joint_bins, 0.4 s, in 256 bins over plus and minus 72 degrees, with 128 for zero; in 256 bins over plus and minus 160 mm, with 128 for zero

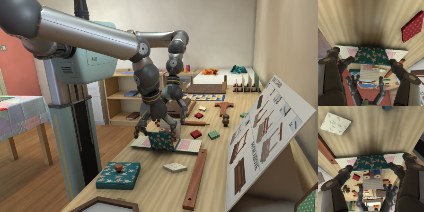R joints 105 49 -119 108 -55 17 -36, 497 -189 89, -5 33 -94, -99 -10 2, 86, tips 0 -55 145, 23 80 144, 0 49 147, -23 86 142. L joints 88 27 -98 107 -57 -1 -5, 482 -39 88, 3 -42 -91, 100 10 -2, 86, tips 0 54 145, 23 -80 145, 0 -49 146, -23 -87 142. Torso joints 711. Camera 812 -830 397, -41 87 -28, 91 41 -6

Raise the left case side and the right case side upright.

128 124 129 130 129 127 134 143 128 124 128 128 128 128 128 133 129 128 128 129 128 122 129 124 127 128 131 143 128 132 128 128 128 128 128 122 129 128 129 129 128
